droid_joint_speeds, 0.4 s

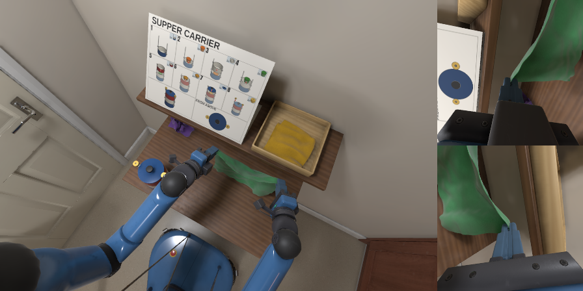R joints 3 -7 124 20 -60 78, 557 -175 295, 84 25 -49, 50 0 86, 2. L joints -17 -6 123 -8 -58 -77, 556 94 294, 86 -14 -50, -50 0 -86, 2. Torso joints 792. Base. Camera 293 -51 1037, 36 17 -92, 47 -88 2

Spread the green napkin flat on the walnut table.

[0.00, 0.00, 0.00, 0.00, 0.00, 0.00, 0.97, 0.00, 0.00, 0.00, 0.00, 0.00, 0.00, 0.97, 0.000, 0.000, 0.000, 0.000]
